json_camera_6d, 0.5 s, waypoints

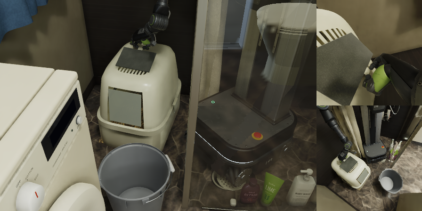R -84 -281 1544, 11 51 86, -94 -23 26, 10, tips 19 32 98, 21 66 98, 6 50 61, -12 46 56, -26 45 52. Camera 1241, 0 -77 -64
{"arm": {"position": [-0.084, -0.281, 1.544], "rotation": [-0.329, 0.831, -0.448, -0.938, -0.233, 0.257], "gripper": 0.010, "thumb": [0.019, 0.032, 0.098], "index": [0.021, 0.066, 0.098], "middle": [0.006, 0.050, 0.061], "ring": [-0.012, 0.046, 0.056], "little": [-0.026, 0.045, 0.052]}}

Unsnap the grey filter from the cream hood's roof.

{"arm": {"position": [-0.078, -0.289, 1.564], "rotation": [-0.334, 0.808, -0.486, -0.938, -0.232, 0.259], "gripper": 0.000, "thumb": [0.020, 0.041, 0.092], "index": [0.023, 0.057, 0.093], "middle": [0.006, 0.050, 0.061], "ring": [-0.012, 0.046, 0.056], "little": [-0.026, 0.045, 0.052]}}
